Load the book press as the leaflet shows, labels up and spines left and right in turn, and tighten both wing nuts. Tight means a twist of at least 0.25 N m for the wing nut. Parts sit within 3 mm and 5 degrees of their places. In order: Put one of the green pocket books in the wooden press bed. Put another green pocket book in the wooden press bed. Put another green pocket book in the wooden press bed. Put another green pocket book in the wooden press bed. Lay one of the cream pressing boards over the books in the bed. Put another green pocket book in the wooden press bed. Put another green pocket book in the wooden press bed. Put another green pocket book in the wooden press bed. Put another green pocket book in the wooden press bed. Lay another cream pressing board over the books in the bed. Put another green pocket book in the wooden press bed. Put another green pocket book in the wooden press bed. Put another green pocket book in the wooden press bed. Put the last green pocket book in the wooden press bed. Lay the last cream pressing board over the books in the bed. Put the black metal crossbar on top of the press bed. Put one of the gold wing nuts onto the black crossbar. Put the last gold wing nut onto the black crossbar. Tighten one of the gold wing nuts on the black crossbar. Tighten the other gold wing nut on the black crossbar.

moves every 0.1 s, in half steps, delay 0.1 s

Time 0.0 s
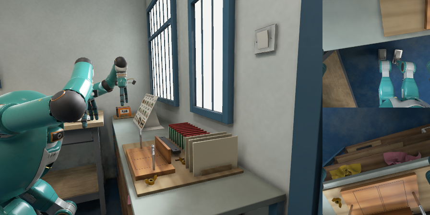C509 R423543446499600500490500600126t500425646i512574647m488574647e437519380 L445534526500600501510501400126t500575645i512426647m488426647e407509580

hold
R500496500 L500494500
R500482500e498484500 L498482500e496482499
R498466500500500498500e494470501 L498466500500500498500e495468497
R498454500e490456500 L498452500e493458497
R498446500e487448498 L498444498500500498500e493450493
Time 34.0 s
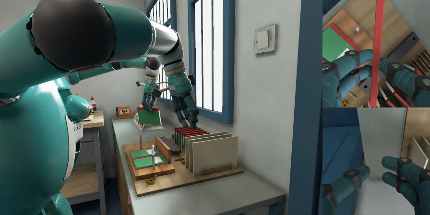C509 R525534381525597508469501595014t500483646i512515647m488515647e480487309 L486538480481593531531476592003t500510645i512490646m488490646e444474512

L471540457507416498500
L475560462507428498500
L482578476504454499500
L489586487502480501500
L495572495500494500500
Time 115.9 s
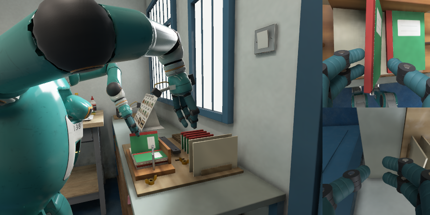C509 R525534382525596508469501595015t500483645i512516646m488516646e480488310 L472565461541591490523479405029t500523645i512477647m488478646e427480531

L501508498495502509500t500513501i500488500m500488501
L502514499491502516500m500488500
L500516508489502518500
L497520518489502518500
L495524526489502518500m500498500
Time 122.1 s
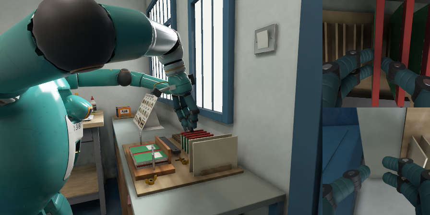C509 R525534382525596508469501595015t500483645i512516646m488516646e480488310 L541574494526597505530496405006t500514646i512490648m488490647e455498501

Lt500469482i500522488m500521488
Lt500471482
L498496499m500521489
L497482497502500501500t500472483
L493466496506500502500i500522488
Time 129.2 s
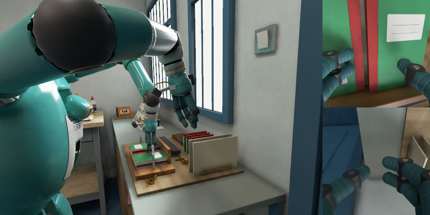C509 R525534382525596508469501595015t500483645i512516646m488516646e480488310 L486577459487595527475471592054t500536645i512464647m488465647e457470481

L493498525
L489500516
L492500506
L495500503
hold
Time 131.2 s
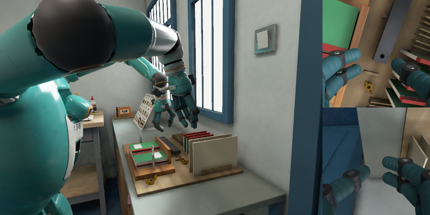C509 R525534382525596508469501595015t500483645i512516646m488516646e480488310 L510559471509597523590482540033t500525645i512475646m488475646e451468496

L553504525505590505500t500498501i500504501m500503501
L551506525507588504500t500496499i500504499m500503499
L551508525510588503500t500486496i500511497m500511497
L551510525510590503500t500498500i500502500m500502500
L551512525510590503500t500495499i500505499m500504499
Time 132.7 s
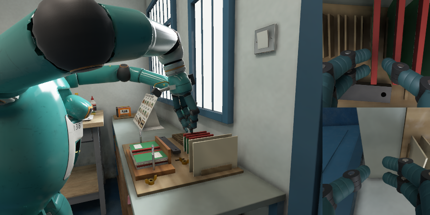C509 R525534382525596508469501595015t500483645i512516646m488516646e480488310 L539568484526597505530497405015t500517645i512484647m488484646e455491500

hold
L500500500
L500510500
L498522501
L498526501
L498522499t500496500i500504500m500504500
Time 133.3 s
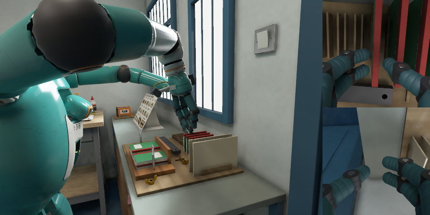C509 R525534382525596508469501595015t500483645i512516646m488516646e480488310 L539572484526597505530496405016t500517646i512484647m488484647e455493500

L500514500t500495500i500505500m500505500
L500504500t500495500i500505500m500505500
Lt500495500i500505500m500505500
Lt500495500i500505500m500505500
Lt500499500i500501500m500501500
Lt500488494i500509496m500509496
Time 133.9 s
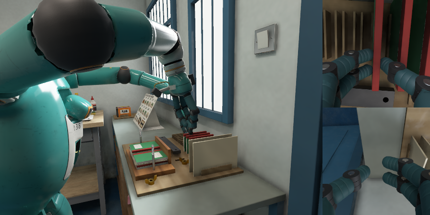C509 R525534382525596508469501595015t500483645i512516646m488516646e480488310 L538574484526597505530497405006t500512647i512489648m488489648e455494500

Lt500478487i500517491m500517491
Lt500470481i500523487m500523487
Lt500472482
L501496498t500472483m500523488
L497482497502500501500
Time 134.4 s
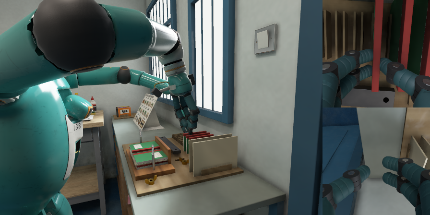C509 R525534382525596508469501595015t500483645i512516646m488516646e480488310 L538574484526597505530497405003t500510645i512490646m488490646e455494500

L493466496506500502500
L485454494e495454505
L474446491502500501500
L462428487502498501500
L451418480500490500500
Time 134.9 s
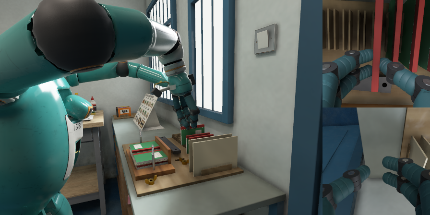C509 R525534382525596508469501595015t500483645i512516646m488516646e480488310 L533560482525596508531500405002t500510645i512490646m488490646e452481503

L450430472499462498500
L452452464497432495500
L459474462496416493500
L465486463496410493500
R500500500 L468490464496408493500e513472454
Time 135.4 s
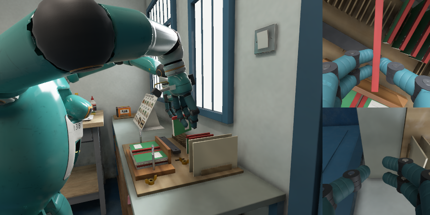C509 R525534382525596508469501595015t500483645i512516646m488516646e480488310 L520548474522595520580494440002t500510645i512490646m488490646e449467500

L469490462496410493500e511474451
L466490464496410493500
L468490464496408493500
L468496464498408493500
L468498464500410492500
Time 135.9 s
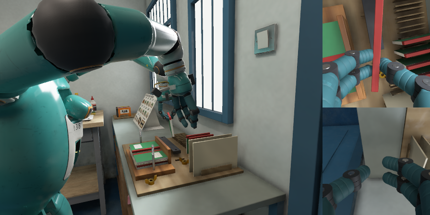C509 R525534382525596508469501595015t500483645i512516646m488516646e480488310 L511546464507595530596486522002t500510645i512490646m488490646e452462488

L470502467504410493500
L470506467505408495500
L470512467505410495500e513508452
L470514467507410496500
L472514467509410496500
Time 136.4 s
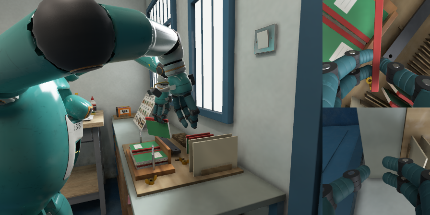C509 R525534382526596508469501595015t500483645i512516646m488516646e480487310 L502548455485594532545478586002t500510645i512490646m488490646e455463476

L469518469509410498500
L471516469509414498500
L474520472507424498500
L480530482504450499500
L488534490502478501500
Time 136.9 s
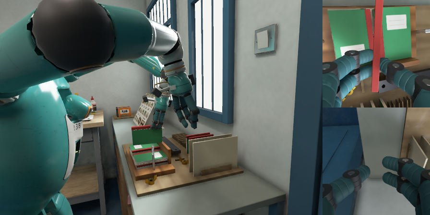C509 R525534382525596508469501595015t500483645i512516646m488516646e480488310 L494555447467592521476471593002t500510645i512490646m488490646e457468472

L495522495500494500500
hold
L500500500
hold
hold
L507510506
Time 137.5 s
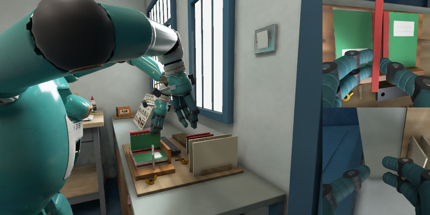C509 R525534382525596508469501595015t500483645i512516646m488516646e480488310 L494557447467592520475471592002t500510645i512490646m488490646e458469471

L511522511
L509526511498500501500
L507520506t500479489i500518492m500517492
L503512503t500493497i500506498m500506498
Lt500501500i500499500m500499500
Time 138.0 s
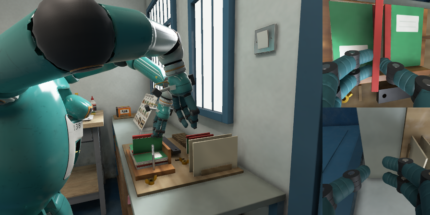C509 R525534382525596508469501595015t500483645i512516646m488516646e480488310 L496562448467592519475472593004t500511645i512490647m488490646e459474472

Lt500502500i500498500m500498500
Lt500503500i500497500m500497500
Lt500504500i500496500m500496500
Lt500512500i500489500m500489500
Lt500510500
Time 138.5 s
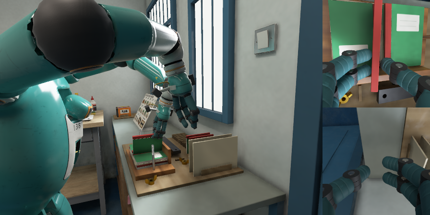C509 R525534382525596508469501595015t500483645i512516646m488516646e480488310 L496562449467592519475472593015t500517645i512484647m488484647e459474472

Li500493500
hold
Lt500504500i500496500m500496500
L498504501502500494500t500512500i500489500m500489500
L498510499505502489500t500512500i500488500m500488500
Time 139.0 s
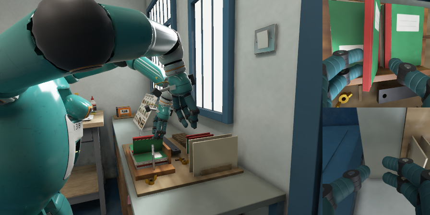C509 R525534382525596508469501595015t500483645i512516646m488516646e480488310 L496563449470593520475471592041t500530645i512471647m488472647e459473472

L500516492506502487500
L502520484504502487500t500504500
L504526476504502487500
L506530471504502487500
L507538469504502487500
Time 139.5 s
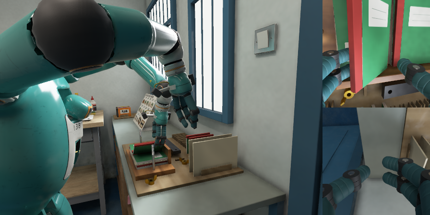C509 R525534382525596508469501595015t500483645i512516646m488516646e480488310 L497569444481595525473471592054t500536645i512465647m488465647e459473467

L506540471504502487500
L505536474502502492500
L508526477
L509516474
L509508469
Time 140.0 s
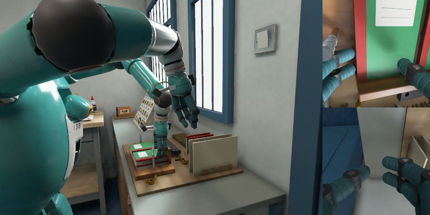C509 R525534382525596508469501595015t500483645i512516646m488516646e480488310 L499577437487595527472470591054t500536645i512465647m488465647e460479460

L505502481
L502500494
hold
hold
L494500513
L489500524
